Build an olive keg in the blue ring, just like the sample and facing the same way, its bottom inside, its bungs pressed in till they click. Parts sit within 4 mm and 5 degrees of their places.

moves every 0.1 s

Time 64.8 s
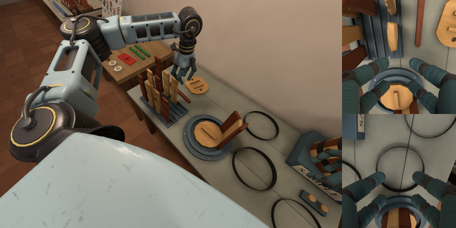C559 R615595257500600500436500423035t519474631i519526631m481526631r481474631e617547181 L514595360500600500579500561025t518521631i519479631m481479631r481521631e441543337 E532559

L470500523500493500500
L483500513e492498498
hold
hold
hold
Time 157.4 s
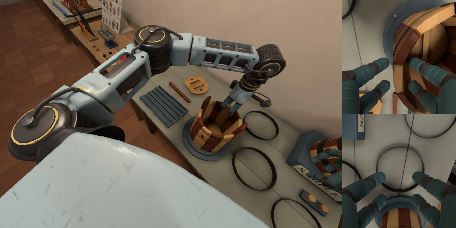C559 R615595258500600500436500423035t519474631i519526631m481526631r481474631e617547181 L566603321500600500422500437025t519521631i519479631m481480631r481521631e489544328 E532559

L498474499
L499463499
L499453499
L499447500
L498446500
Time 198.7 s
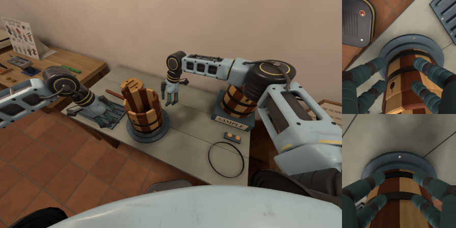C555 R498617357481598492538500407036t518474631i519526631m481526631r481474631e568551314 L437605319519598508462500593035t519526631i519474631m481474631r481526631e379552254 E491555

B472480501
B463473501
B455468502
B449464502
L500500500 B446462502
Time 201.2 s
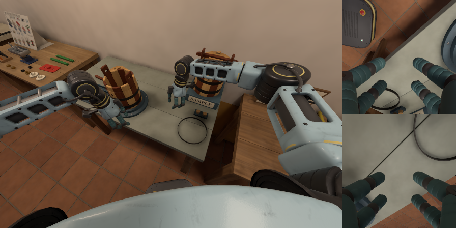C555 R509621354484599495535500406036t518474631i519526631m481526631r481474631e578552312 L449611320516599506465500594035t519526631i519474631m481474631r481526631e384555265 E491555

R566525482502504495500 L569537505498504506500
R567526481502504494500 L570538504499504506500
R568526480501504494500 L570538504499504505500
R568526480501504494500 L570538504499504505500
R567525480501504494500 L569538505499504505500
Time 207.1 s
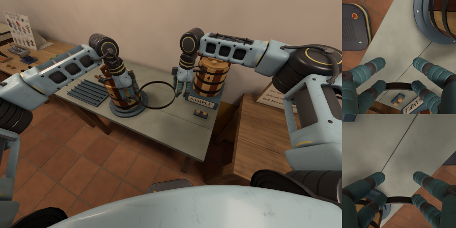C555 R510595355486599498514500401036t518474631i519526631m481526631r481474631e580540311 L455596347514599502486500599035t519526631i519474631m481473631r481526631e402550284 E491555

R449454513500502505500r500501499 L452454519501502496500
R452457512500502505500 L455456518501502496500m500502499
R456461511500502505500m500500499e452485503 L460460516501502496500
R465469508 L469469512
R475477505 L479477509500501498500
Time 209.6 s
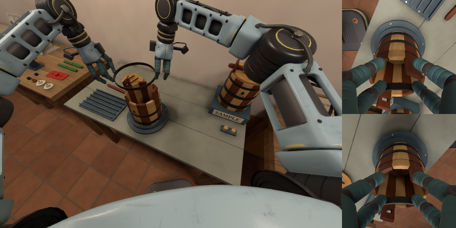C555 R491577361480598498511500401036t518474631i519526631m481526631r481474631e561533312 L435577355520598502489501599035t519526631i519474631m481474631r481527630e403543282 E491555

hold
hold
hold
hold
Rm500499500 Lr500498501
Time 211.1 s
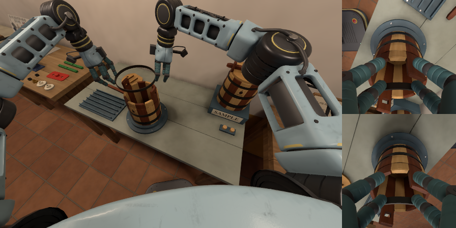C555 R490580362480598498511500401036t518474631i519526631m481526631r481474631e559535313 L434580356520598502489500599035t519526631i519474631m481474631r481526631e401544283 E491555

Rm500499500
hold
hold
R499503496 L504503498
R500507495m500499501 L505507497
R501514495 L506514497r500498500
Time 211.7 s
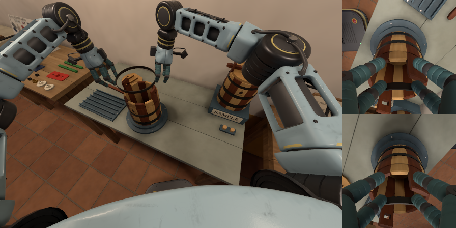C555 R490582361480598498511501401036t518474631i519526631m481526631r481474631e560536313 L435582356520598502489500599035t519526631i519474631m481474631r481526631e401545283 E491555

R501519496 L505519497
R500521497 L505522498
R499522498 L503522498
R498526498 L503527499
R498532497500499501500e499514502 L503532498
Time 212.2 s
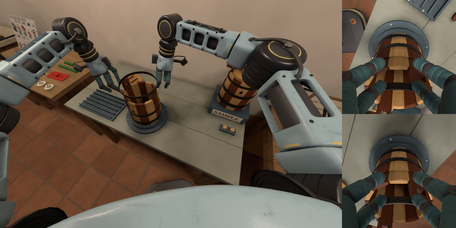C555 R491590361480598498511500401036t518474631i519526631m481526632r481474631e562540314 L435590355520598502489500599035t519526631i519474631m481474631r481526631e400549282 E491555

R498532498m500499499e499513501 L503532499m500503499
R498530497r500503500 L503530499
R498526498 L503526499
R499525498 L504524498
R499524498 L504523498
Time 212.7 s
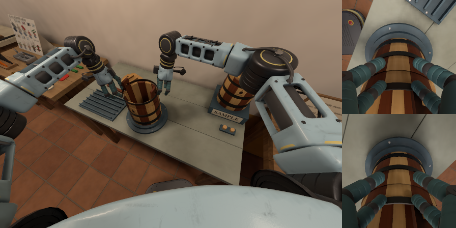C555 R490602361480598498511500401036t518474631i519526631m481526631r481474631e562544314 L435602355520598502489500599035t519526631i519474631m481474631r481526631e399553282 E491555

R499522498 L503522499
R500517498 L502517499
R501511498 L500512499
R504505498 L497506498m500503500r500498499
R507502499 L494502498
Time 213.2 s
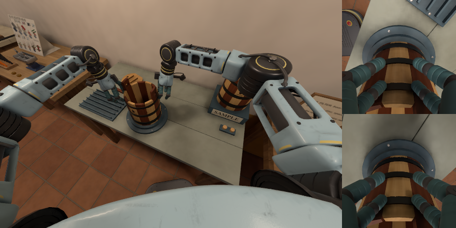C555 R491608361479598498511500401036t518474631i519526631m481526631r481475631e562547314 L435608355520598502489500599035t519526631i519474631m481474631r481526631e399556281 E491555

R508500499 L494500497
R508500499m500500501r500500499 L494499498m500500501r500500501
Rr500498500 Lm500498500r500501500
Rm500501500
Lm500498500r500501500
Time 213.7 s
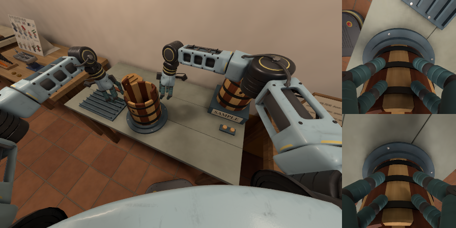C555 R493608361479598498511501401036t518474631i519526631m481526631r481475631e564548314 L433609355521598502489500599035t519526631i519474631m481476631r481525631e398556281 E491555

R501499499
hold
hold
hold
hold
R502499499 L502499498
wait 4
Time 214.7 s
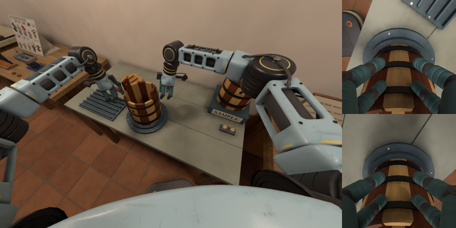C555 R493608361479598498511500401036t518474631i519526631m481526631r481475631e565548314 L433609355520598502489500599035t519526631i519474631m481474631r481526631e398556280 E491555

R503495499 L499493499
R505490499 L495486498
R512481500 L483478496
R519476501e513488498 L469476494
R530479502e521490497 L454481492
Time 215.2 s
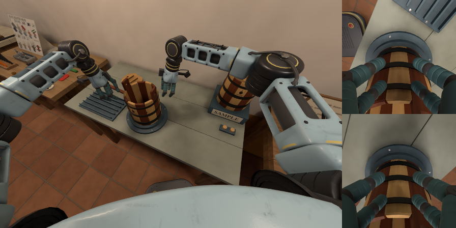C555 R497603362479598498511501401036t518474631i519526631m481526631r481475631e567546314 L427603354520598502489500599035t519526631i519474631m481474631r481526631e396554279 E491555

R538487504e525493496 L446489491
R535494504 L451495491
R528498503 L462498493
R517499502 L478499496
L489499497
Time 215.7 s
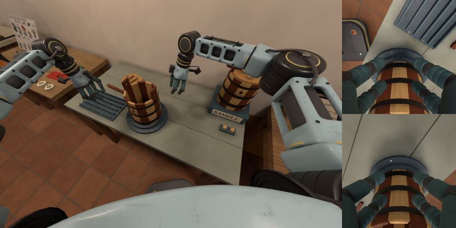C555 R508601363479598498511501401036t518474631i519526631m481526631r481475631e576544312 L411601352521598502489500599035t519526631i519474631m481474631r481526631e391553274 E491555

hold
hold
hold
hold
B501502498
B504508490
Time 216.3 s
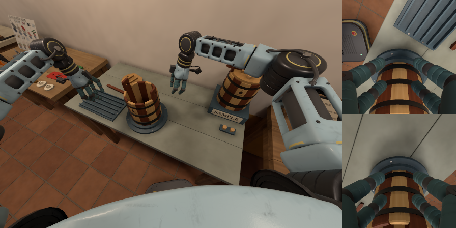C555 R508601363479598498511500401036t518474631i519526631m481526631r481475631e576544312 L410601352520598502489500599035t519526631i519474631m481474631r481526631e391553274 E491555

B510517479
R499500499 B515527468
B521536458
B525543448
B530549440
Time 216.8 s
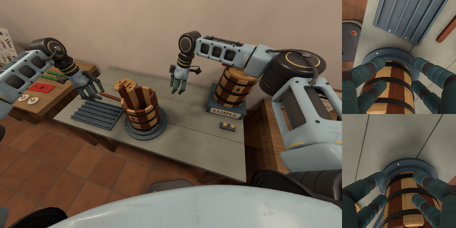C555 R508601364479598498511500401036t518474631i519526631m481526631r481475631e576544313 L410601352520598502489500599035t519526631i519474631m481474631r481526631e391553275 E491555

B533554434
B536557429
B537560426
B538561424
B538561424
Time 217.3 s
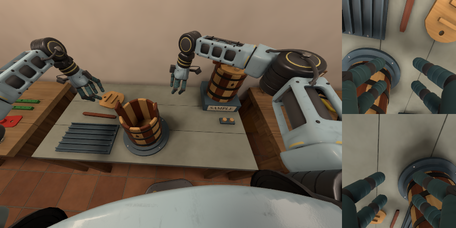C555 R508601363479598498511500401036t518474631i519526631m481526631r481475631e576544313 L411601352520598502489500599035t519526631i519474631m481474631r481526631e391553275 E491555

B537559427
B535556431
B531551437
B528545444
B523539452
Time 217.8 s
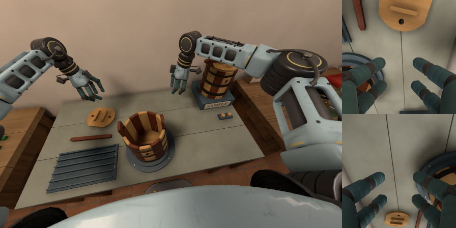C555 R508601363479598498511500401036t518474631i519526631m481526631r481475631e577544312 L411601352521598502489501599035t519526631i519474631m481474631r481526631e392553274 E491555

B518531462
B512523473
B507513484
hold
hold
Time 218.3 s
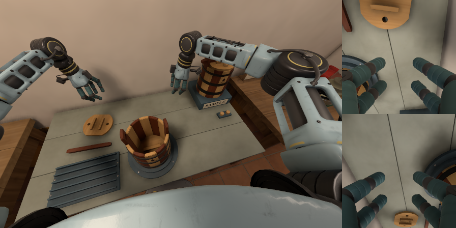C555 R509601363479598498511500401036t518474631i519526631m481526631r481475631e578544312 L411601352521598502489500599035t519526631i519474631m481474631r481526631e392553274 E491555

hold
hold
hold
hold
hold
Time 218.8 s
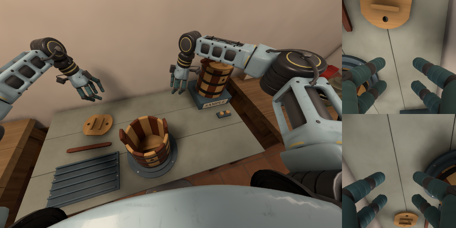C555 R508601363479598498511500401036t518474631i519526631m481526631r481475631e576544312 L411601352521598502489500599035t519526631i519474631m481474631r481526631e391553274 E491555

hold
E501500
E514500
E541500
E575500
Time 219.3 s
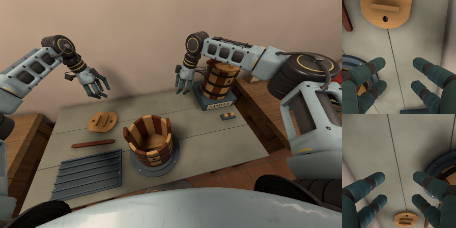C555 R519601362479598500503500400036t518474631i519526631m481526631r481475631e583544306 L421601359521598500497500600035t519526631i519474631m481474631r481526631e395553283 E496555

E604500
E616500
E607500
E579500
hold
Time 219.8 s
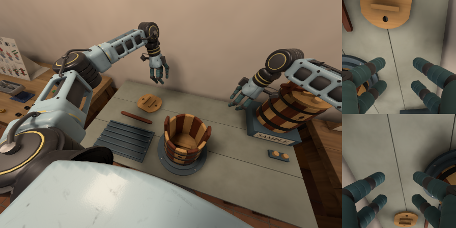C555 R580601337482598510454500411036t518474631i519526631m481526631r481475631e608544256 L493601382518598490547500588035t519526631i519474631m481474631r481526631e433553329 E526555

hold
hold
hold
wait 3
L498502499500497500500t500512500i500488500m500488500r500512500
L495506499501492501500t500518500i500482500m500482500r500518500
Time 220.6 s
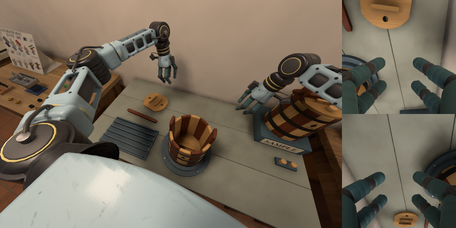C555 R584601333482598511450500413036t518474631i519526631m481526631r481475631e609544252 L499601383518598489550500587039t519528631i519473631m481473631r481527631e437553332 E528555

L490513499501484502500
L485520500502475503500
L480527501502467504500
L476532501502460506500
L474535501501456506500
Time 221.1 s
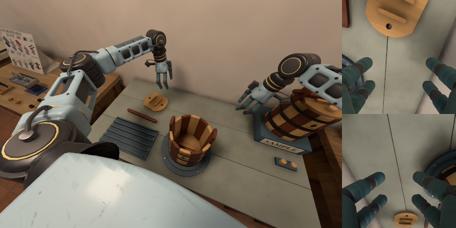C555 R584601333482598511450500413036t518474631i519526631m481526631r481475631e609544252 L493609383516599497519500598070t519544631i519457631m481457631r481543631e431555330 E528555

L474537501500455506500m500499500
L474537502499454506500
L473537502499454506500
L473538503498454506500
L473537503498455506500
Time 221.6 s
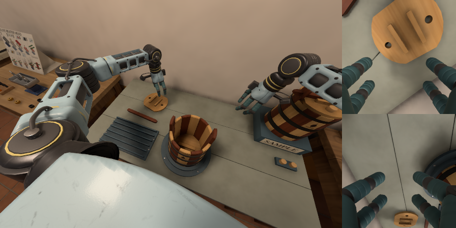C555 R584601333482598511450500414036t518474631i519526631m481526631r481475631e609544252 L483624385507600503459500591071t519544631i519457631m481456631r481544631e426559328 E528555

L475534503497458505500
L478530502497462505500
L483523501497471503500
L488516500498480502500
L493508499499488501500
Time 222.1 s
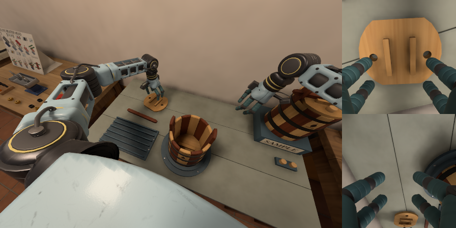C555 R584601333482598511450500414036t518474631i519526631m481526631r481475631e609544252 L475635386501600500422500562071t519544631i519457631m481456631r481544631e427563327 E528555

L497503499
hold
hold
hold
L501505498
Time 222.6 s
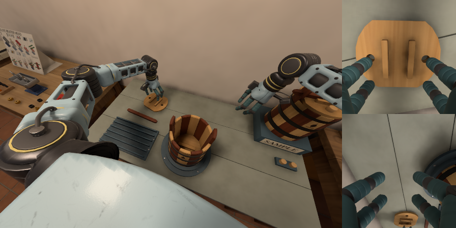C555 R584601333482598511450500414036t518474631i519526631m481526631r481475631e609544252 L474636386500600500419500558071t519544631i519457631m481456631r481544631e427564327 E528555

L501511498
L501520498500501501500
L501526498
L500526498
L500523498t500494500i500506500m500505500r500494500
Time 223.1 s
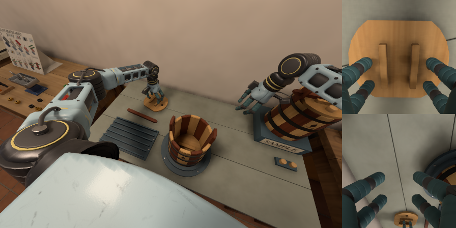C555 R584601333482598511450500414036t518474631i519526631m481526631r481475631e609544252 L474645386499600500419500559071t519544631i519457631m481456631r481543631e430566328 E528555

L500517499
L500512498m500505500
L500508499t500495500i500505500m500505500r500495500
Lt500499500i500501500m500501500r500499500
L500501499t500487498i500520497m500519497r500480497
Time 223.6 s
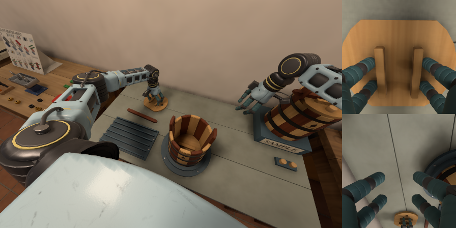C555 R584601333482598511450501414036t518474631i519526631m481526631r481475631e609544252 L474649386499600500419499559058t519537631i519462631m481462631r481537631e431569328 E528555

L500499499t500475494i500538489m500537489r500463489
L500493499t500470491i500546483m500545483r500456483
L500484498t500475494i500538488m500537489r500463488
L502471497501501500500t500481496i500531492m500530492r500470492
L505460494501503500500t500486498i500525495m500523495r500477495
L513452485500509500500t500489499i500520497m500519497r500482497
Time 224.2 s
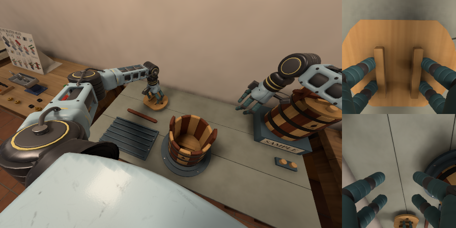C555 R584601333482598511450500413036t518474631i519526631m481526631r481475631e609544252 L474643385499600500420499560056t519535630i519463631m481463631r481535631e429566327 E528555

L521447477500516500500t500491500i500517498m500516498r500485498e490479501
L527445469499521500500i500516498m500515498r500486498
L531444465499525500500i500517498r500484498
L532443463499526500500t500489498i500519497m500517497r500482497
L533443463499526500500t500488498i500520497m500518497
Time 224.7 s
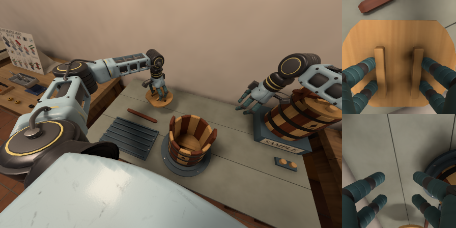C555 R584601333482598511450500413036t518474631i519526631m481526631r481475631e609544252 L484623375499600500438499578056t519536631i519463631m481463631r481536631e425559327 E528555

L534443463500526500500
L534443462499526500500
L535444462499527500500
L536446460499527500500t499489498i500518497m500517497
L539454457499528500500
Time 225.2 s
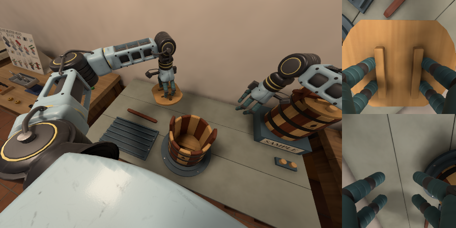C555 R584601333482598511450500413036t518474631i519526631m481526631r481475631e609544252 L497602361500600500468499595056t519536631i519463631m481463631r481536631e428553329 E528555

L542462453500528500500
L546475449500528500500e534490510
L548485446500528500500e538493509
L550493445499527500500e542495508
L549497445499527500500
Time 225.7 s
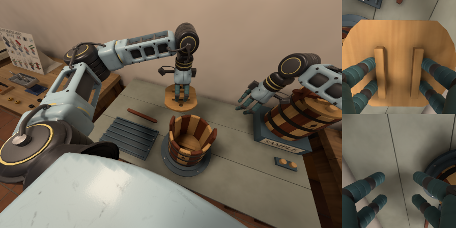C555 R584601333482598511450500413036t518474631i519526631m481526631r481475631e608544252 L514592343499600501505499600056t518536631i519463631m481463631r481536631e440549332 E528555

L546499448499524500500i500519497m500518498
L541499453499522500500
L531499464500517500500
L522499474500512500500
L512499485
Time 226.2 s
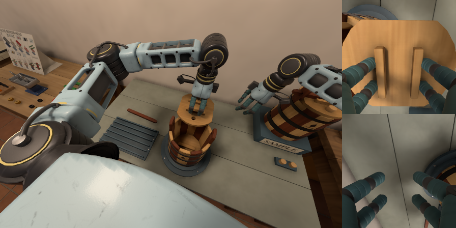C555 R584601333482598511450500413036t518474631i519526631m481526631r481475631e608544252 L529592326499600501532500595056t518536631i519463631m481463631r481536631e454549333 E528555

hold
hold
hold
L499499499500500499500
hold
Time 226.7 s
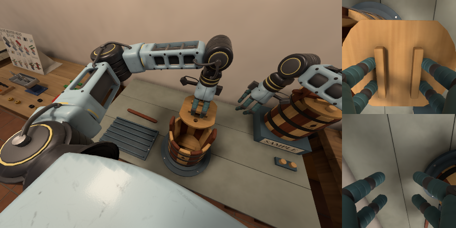C555 R584601333482598511450500413036t518474631i519526631m481526631r481475631e608544252 L531592325499600500534500594056t518536631i519463631m481463631r481536631e456549333 E528555

hold
L496499493
L493499486
L489500478
L486500472499501499500
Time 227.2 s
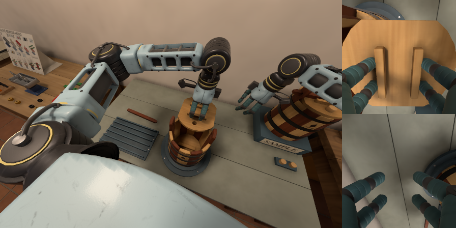C555 R584601333482598511450500413036t518474631i519526631m481526631r481475631e608544252 L529592322500600501534500594056t518536631i519463631m481463631r481536631e455549333 E528555

L485500469
L486500469
L487500469
L488500470
L488500470
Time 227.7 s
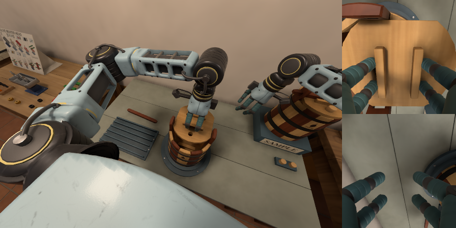C555 R584601333482598511450500413036t518474631i519526631m481526631r481475631e608544252 L524593309501600500535500594056t518536631i519463631m481463631r481536631e452550334 E528555

L489500471
L491503476
L494505483
L496507490
L498508495
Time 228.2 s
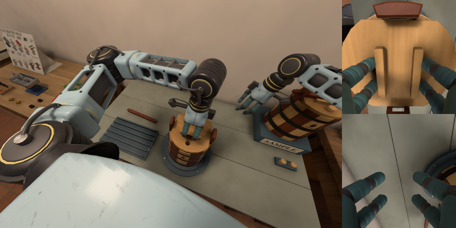C555 R584601334482598511450500413036t518474631i519526631m481526631r481475631e608544252 L521595302500600500535500594056t518536631i519463631m481463631r481536631e452551334 E528555

hold
Lt501488499i499520497m499518497r499482497
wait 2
L499500499t500491499i499515498m499514498r499486498
Lt500497500i500505500m500505500r500495500
Lt500501500i500499500m500499500r500501500
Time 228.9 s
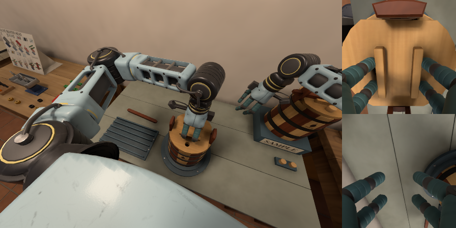C555 R584601334482598511450500414036t518474631i519526631m481526631r481475631e608544252 L521596302500600500535500594058t519537631i519462631m481462631r481537631e452552334 E528555

Lt500503500i500497500m500497500r500503500
Lt500505500i500495500m500495500r500505500
Lt500508500i500493500m500493500r500508500
Lt500506500i500495500m500495500r500506500
Li500498500m500498500
L500498499t499500500r500501500
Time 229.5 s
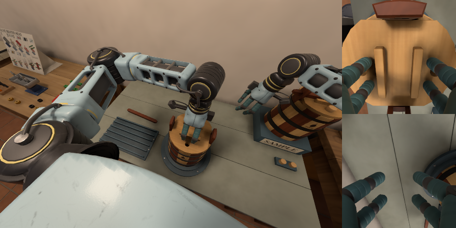C555 R584601334482598511450500414036t518474631i519526631m481526631r481475631e608544252 L521596302500600500535500594072t519544631i519456631m481456631r481544631e452552334 E528555

L500491499
L500483499
L499470499
L499460499e503473499
L499459499e502468498
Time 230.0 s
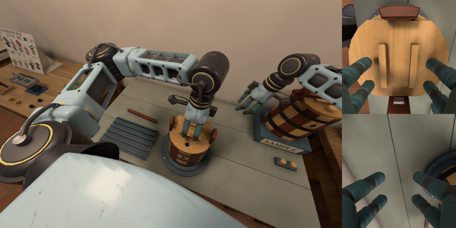C555 R584601334482598511450500413036t518474631i519526631m481526631r481475631e608544252 L521589302500600500535500594072t518544631i519456631m481456631r481544631e453548334 E528555

L499465499e500471498
L499478499
L500488499
hold
hold
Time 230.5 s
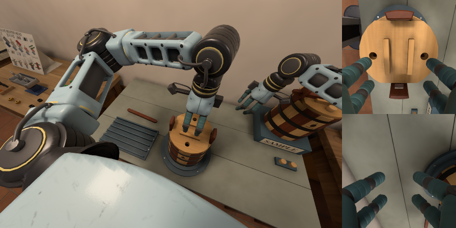C555 R584601334482598511450500414036t518474631i519526631m481526631r481475631e608544252 L521580302500600500535500594072t518544631i519456631m481456631r481544631e453540333 E528555

hold
hold
B498500505
B492500519
B486499536
B481499547
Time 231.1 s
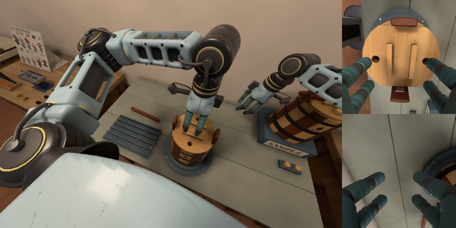C555 R584601333482598511450500413036t518474631i519526631m481526631r481475631e607544251 L521580301500600499535501594072t518544631i519456631m481456631r481544631e452540332 E528555

B482500545
B487500532
hold
hold
hold
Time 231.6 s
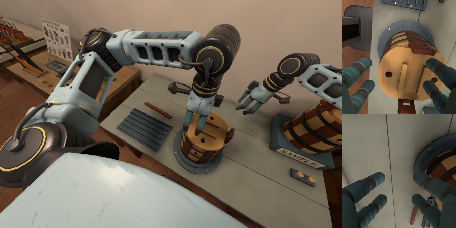C555 R585601334482598511450500414036t518474631i519526631m481526631r481475631e609544253 L521580302500600500535500594072t518544631i519456631m481456631r481544631e454540334 E528555

hold
hold
hold
hold
hold
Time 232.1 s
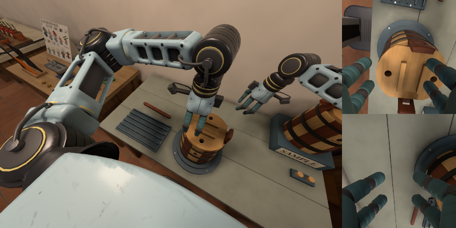C555 R584601334482598511450501414036t518474631i519526631m481526631r481475631e609544252 L521579302500600500535500594072t518544631i519456631m481456631r481544631e453540333 E528555

L498500507t500496500i500503500m500503500r500497500
L494500515500501500500t500488500i500512500m500511500r500488500
L488499531500502500500t500488500
L483500545500503500500t500488500i500512500m500511500r500488500
L478503558500503500500t500488500i500512500m500512500r500488500
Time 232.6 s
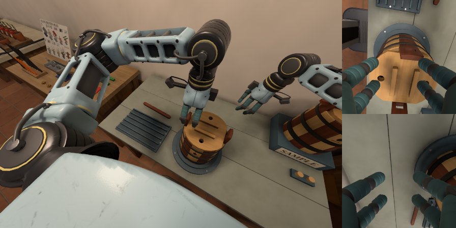C555 R584601334482598511450501414036t518474631i519526631m481526631r481475631e608544252 L519579310500600499537500593049t518532631i519466631m481465632r481534631e448542333 E528555

L473508564501504500500t500495500i500511500m500511500r500490500
L468516563501504500500t500495500i500505500m500506500r500495500
L464524559501504500500t500499500m500502499
L461534553501504501500t500492498i500510497m500510497r500490497
L459541547501504501500t500499500i500502500m500502500r500498500
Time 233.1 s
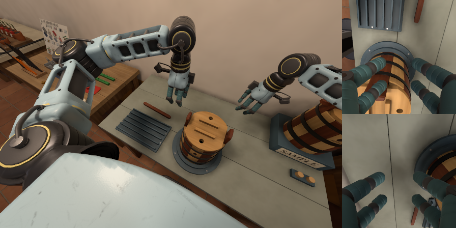C555 R584601333482598511450500414036t518474631i519526631m481526631r481475631e608544252 L509585331501600499541501591033t518524631i519475631m481475631r481525631e432547331 E528555

L457546543501504501500t500493498i500512497m500512497r500488497
L457548541501504500500t500502501i500497501m500498501r500502501
L456549540501504500500i500497501
L457549539501504500500
L457549539501504501500
